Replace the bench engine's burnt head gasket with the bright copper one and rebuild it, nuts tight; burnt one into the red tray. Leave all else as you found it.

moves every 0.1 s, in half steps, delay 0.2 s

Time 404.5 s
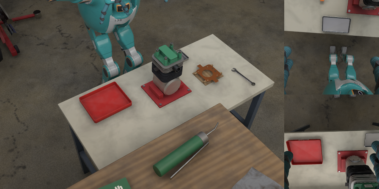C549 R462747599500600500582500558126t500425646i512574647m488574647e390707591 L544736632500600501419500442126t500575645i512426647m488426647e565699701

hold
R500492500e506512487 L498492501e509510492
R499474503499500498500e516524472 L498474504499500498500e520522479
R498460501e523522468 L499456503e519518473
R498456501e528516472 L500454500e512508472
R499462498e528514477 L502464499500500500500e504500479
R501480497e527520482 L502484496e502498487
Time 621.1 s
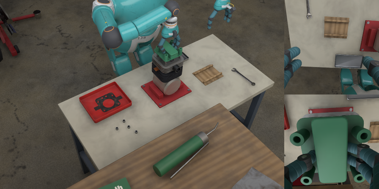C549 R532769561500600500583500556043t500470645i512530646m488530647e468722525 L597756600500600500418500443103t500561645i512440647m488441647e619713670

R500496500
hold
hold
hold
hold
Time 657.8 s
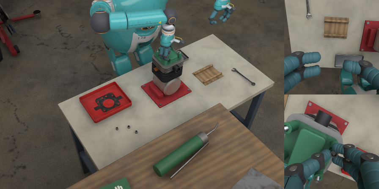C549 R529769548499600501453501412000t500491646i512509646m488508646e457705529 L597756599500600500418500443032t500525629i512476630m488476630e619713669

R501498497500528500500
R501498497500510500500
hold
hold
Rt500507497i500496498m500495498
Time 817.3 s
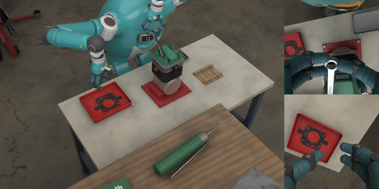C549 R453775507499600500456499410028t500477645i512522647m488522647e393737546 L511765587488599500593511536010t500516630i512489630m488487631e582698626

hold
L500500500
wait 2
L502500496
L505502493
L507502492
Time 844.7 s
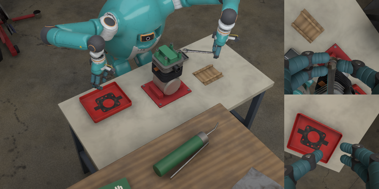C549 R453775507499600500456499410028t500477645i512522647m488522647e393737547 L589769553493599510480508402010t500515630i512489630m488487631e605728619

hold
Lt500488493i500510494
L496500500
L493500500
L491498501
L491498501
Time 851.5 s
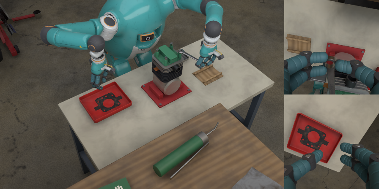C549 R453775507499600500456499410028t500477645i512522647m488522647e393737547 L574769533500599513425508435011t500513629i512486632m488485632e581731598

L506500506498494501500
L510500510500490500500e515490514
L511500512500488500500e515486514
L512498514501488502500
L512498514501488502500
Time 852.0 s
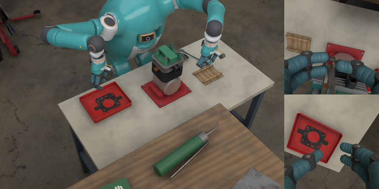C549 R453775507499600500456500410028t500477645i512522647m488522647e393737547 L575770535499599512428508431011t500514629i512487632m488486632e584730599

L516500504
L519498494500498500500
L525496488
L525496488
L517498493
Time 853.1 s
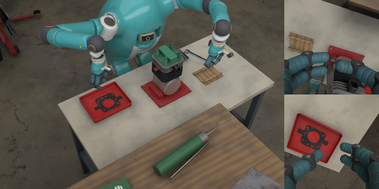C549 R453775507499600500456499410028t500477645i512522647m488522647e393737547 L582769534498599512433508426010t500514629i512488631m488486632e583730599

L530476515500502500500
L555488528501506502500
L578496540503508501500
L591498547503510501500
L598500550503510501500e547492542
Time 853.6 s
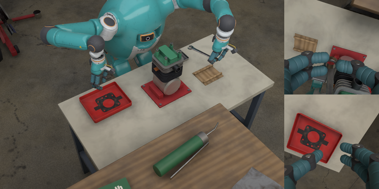C549 R453775507499600500456500410028t500477645i512522647m488522647e393737547 L589764537498599512432508427010t500514629i512488631m488486632e586728602

L598500550504510502500e539492540
L598498550502510503500e533498534
L598500550501510502500
L598504550503510501500
L595506549503510501500
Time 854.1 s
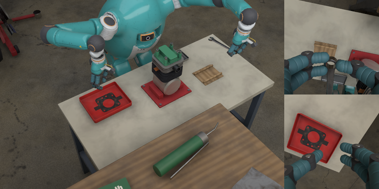C549 R453775507499600500456499410028t500477645i512522647m488522647e393736547 L614764551497599514425508434010t500514629i512488631m488486632e598727612

L589530546503508501500
L581554541503506501500
L565578532
L546592524
L536600519
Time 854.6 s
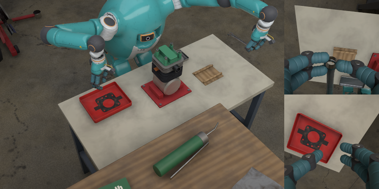C549 R453775507499600500456499410028t500477645i512522647m488522647e393737547 L638770563497599516420508440010t500514629i512488631m488486632e605732617

L535600517
L535602517
L535602517
L535602517
L532602516
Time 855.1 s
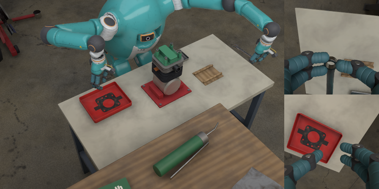C549 R453775507499600500456499410028t500477645i512522647m488522647e393737547 L650800570497599517420508441010t500514629i512488631m488486632e616746625

L525604511
L516604507
L506594503
L503578501
L499558498
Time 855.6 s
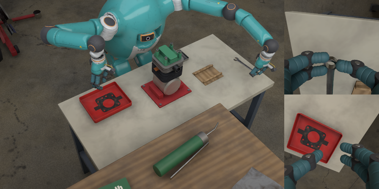C549 R453775507499600500456499410028t500477645i512522647m488522647e393737547 L657825573497599517420508441010t500514629i512488631m488486632e617758625

L500544500t500489492i500509495m500511493
L500530500t500492494i500507496m500509494
L500524500
Lt500490494i500508496m500510494
Lt500489493m500511494
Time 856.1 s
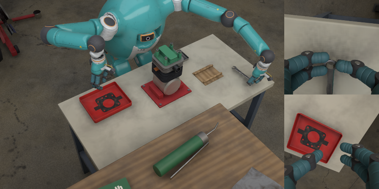C549 R453775507499600500456499410028t500477645i512522647m488522647e393737547 L657840573497599517420508441010t500515629i512488631m488486632e616767623

Lt500487492i500510495m500512493
L500500500
hold
hold
L498504501
L498508501
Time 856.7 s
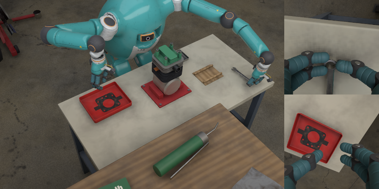C549 R453775507499600500456499410028t500477645i512522647m488522647e393737547 L657842573498599517420508441010t500515629i512488631m488487632e616768622

L500508500
L500508500
L500508500
L500500500t500491494i500507496m500509495
Lt500497498i500503499m500503498
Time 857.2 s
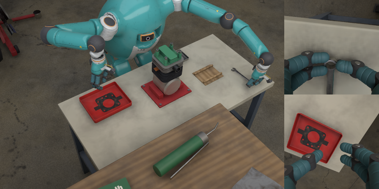C549 R453775507499600500456499410028t500477645i512522647m488522647e393737547 L657844573498599517420508441010t500515629i512488631m488486632e616769622

Lt500501500i500499500m500499500
Lt500502500i500498500m500498500
Lt500504500i500496500m500496500
Lt500505500i500495500m500495500
Lt500509501i500488500m500491500
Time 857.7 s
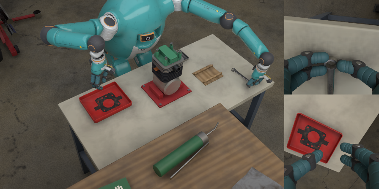C549 R453775507499600500456499410028t500477645i512522647m488522647e393737547 L657844573498599517420508441013t500516629i512487631m488485632e615769622

Lt500506500i500491499m500493499
Lm500496499
Lt500501500
hold
hold
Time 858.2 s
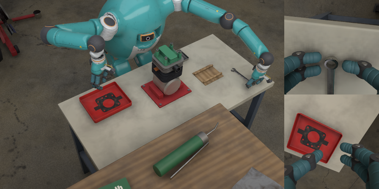C549 R453775507499600500456499410028t500477645i512522647m488522647e393737547 L657844573497599517420508441031t500524629i512477630m488477631e615769622

hold
L500490500495500499500
L499478503490500499500
L500468507487500498500
L498464513490500499500
L497446523490500499500
L496428533490500499500
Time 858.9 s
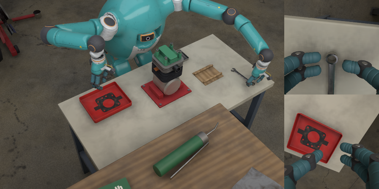C549 R453775507499600500456499410028t500477645i512522647m488522647e393737547 L657839574499599510420505440031t500524629i512477630m488477631e621763632

L495420540490500499500
L495422540491500501500
L496438530494500501500
L498460520496500500500
L499480510
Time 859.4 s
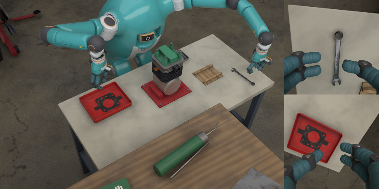C549 R453775507499600500456500410028t500477645i512522647m488522647e393737547 L656822582500600502420501440031t500524629i512477630m488477631e625752648

hold
hold
hold
hold
hold
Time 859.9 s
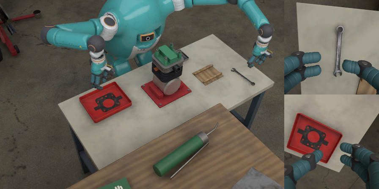C549 R453775507499600500456499410028t500477645i512522647m488522647e393737547 L656816584500600500420500440031t500524629i512477630m488477631e626750653

hold
hold
hold
hold
hold
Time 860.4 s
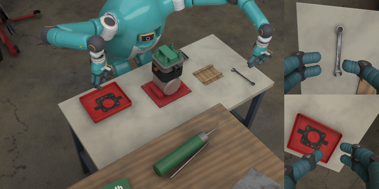C549 R453775507499600500456499410028t500477645i512522647m488522647e393737547 L656816584500600500420500440031t500524629i512477630m488477631e626750653

done
